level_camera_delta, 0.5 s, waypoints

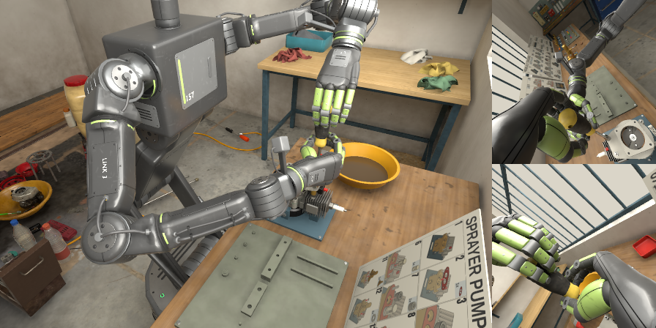R 167 390 603, 18 3 98, 98 1 -18, 17, tips 19 27 124, 30 57 124, 10 59 124, -10 43 56, -22 42 51. L 164 326 612, 0 100 -1, 43 1 90, 43, tips 15 -18 124, 21 -77 125, 4 -76 126, -13 -76 121, -28 -78 110. Base. Camera 1476, -1 60 80, 100 2 0

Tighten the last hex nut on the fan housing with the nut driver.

R500501499500500500485t504543479i490484493m496483491r500500500l500500500 L501500500500490500499t500500500i499502500m500501500r500500500l500500500 B500500500
